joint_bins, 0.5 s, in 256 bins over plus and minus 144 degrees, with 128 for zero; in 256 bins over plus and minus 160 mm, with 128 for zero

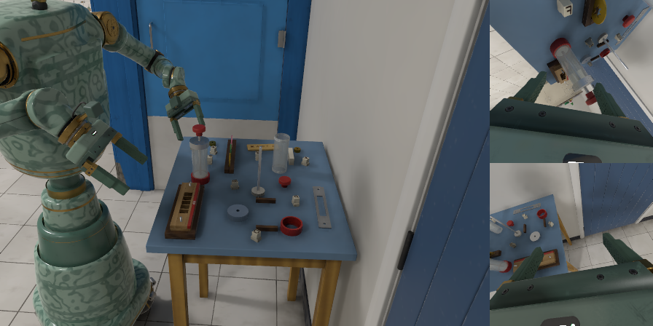R joints 39 79 -33 134 70 -69 -116, 480 -313 267, 76 16 -63, 20 -98 0, 110. L joints 13 58 -31 135 61 -52 -31, 403 156 140, 54 -60 -59, 77 7 63, 88. Torso joints 382. Base. Camera 898 -931 717, -23 83 -51, 96 29 3

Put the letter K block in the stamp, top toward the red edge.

128 128 128 128 128 128 128 255 140 129 119 131 125 119 105 204 128 128 128 128
